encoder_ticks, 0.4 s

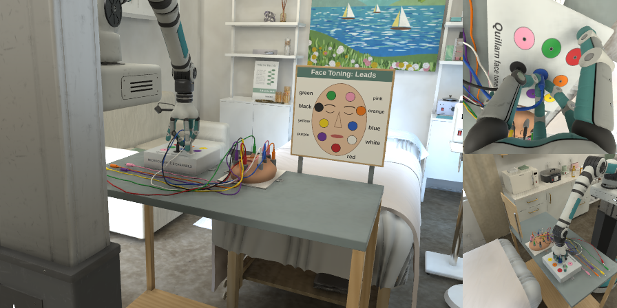R joints -13 64 75 0 41 48, 677 144 86, 0 0 -100, 82 -58 0, 6, tips 0 -10 146, 89 -29 145, 7 11 147, -6 8 145, -90 -30 144. Torso joints 877. Base. Camera -589 -612 430, 88 40 -25, 41 -91 3
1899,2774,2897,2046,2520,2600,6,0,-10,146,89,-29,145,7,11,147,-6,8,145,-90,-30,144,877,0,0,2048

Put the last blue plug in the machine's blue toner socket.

1899,2774,2898,2046,2518,2600,12,0,-15,146,107,-35,134,9,13,146,-9,13,146,-109,-35,133,877,0,0,2048
